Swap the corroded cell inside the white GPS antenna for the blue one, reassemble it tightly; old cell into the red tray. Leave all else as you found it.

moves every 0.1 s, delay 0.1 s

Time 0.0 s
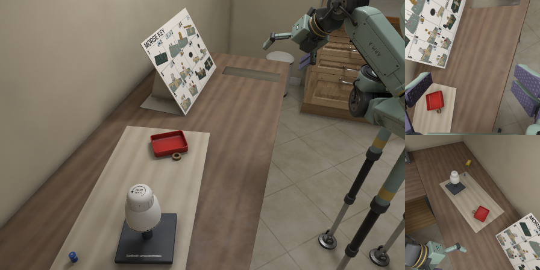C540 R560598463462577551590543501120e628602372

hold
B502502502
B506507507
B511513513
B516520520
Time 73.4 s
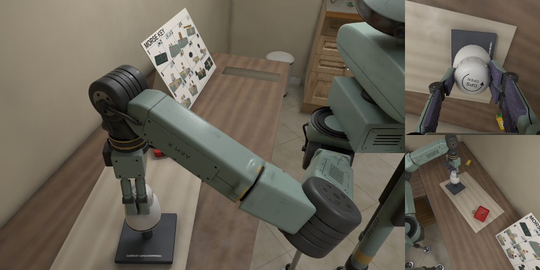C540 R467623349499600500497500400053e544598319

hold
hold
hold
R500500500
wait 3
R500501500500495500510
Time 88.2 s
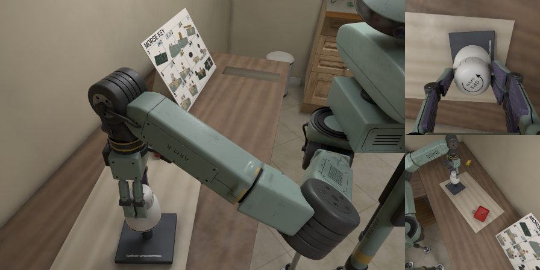C540 R467624349500600500501500400063e544598319

R500500500500453500500
R500500500500453500500
R500500500500454500500e509484505
R500499500500454500500
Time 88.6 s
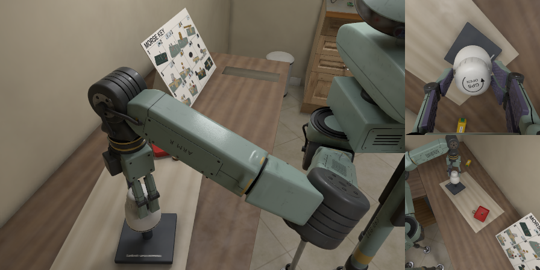C540 R467624349500600500565500424063e547593320

R500499500500452500500e503494502
R500500500500452500500
R500501500500452500500e501501499
R500500500500453500500e500502499
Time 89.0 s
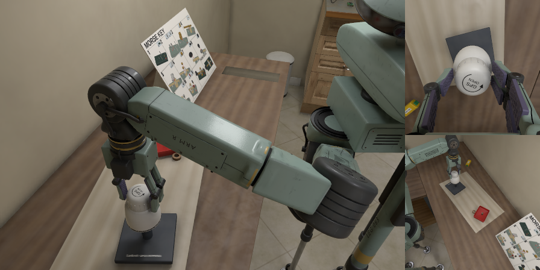C540 R467624349501600500599499484063e549588322

R500500500500456500500e500502499
R500500499500472500500
R500500500500491500500
hold
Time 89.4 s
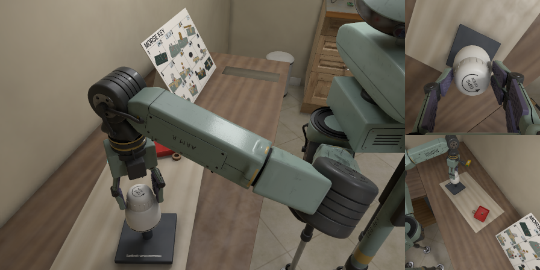C540 R467623349500600500591500541063e549589322

hold
R500500500500500500482
hold
hold
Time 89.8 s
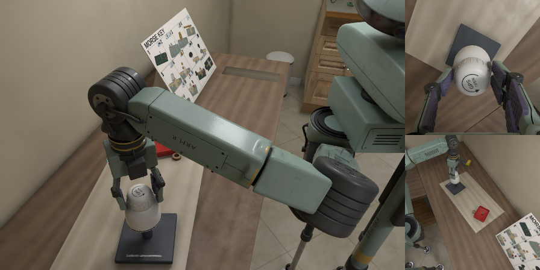C540 R467623349500600500590500543059e549589322

hold
hold
hold
R500500500500503500500
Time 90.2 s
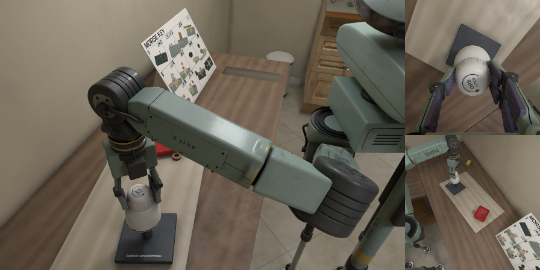C540 R467623349500600500590500543053e549589322

R500500500500509500490
R500500500500520500500
R500500500500533500500
R500500500500542500500
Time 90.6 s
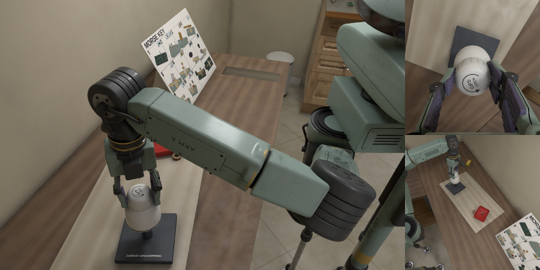C540 R467623349500600500598500522052e548590321

R500500500500544500500
R500500500500545500500
R500500500500545500500
R500500500500545500500e499504499
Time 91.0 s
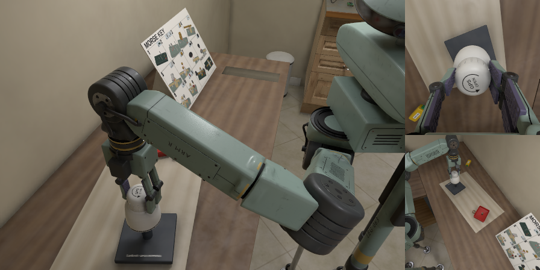C540 R467623350500600500590500457052e545596319

R500500500500545500500e502499500
R500500500500542500500
R500500500500538500500e499500500
R500500500500531500500e504494501
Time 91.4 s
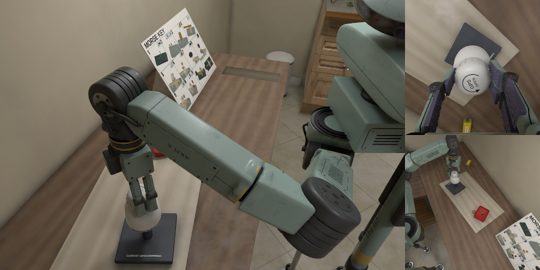C540 R467624349500600500546499411052e544598319

R500500500501524500500
R499500500501520500500
R499500500500516500500
R499500500500512500500
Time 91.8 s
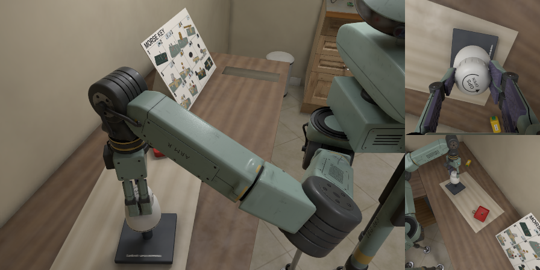C540 R467624349501600500513499401052e544597319

R499500500501508501500
R499500500501505501500
R499500500500504500500
R499500500500504500500
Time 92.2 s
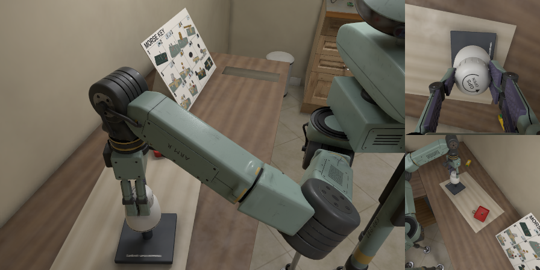C540 R467624349500600500504500400052e544599319

R499500500501504500500
R500500500500500500500
hold
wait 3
R500500500500499500527
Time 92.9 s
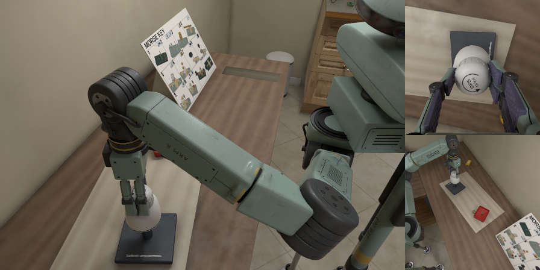C540 R467624349501600500501500400052e544599319

hold
hold
hold
hold
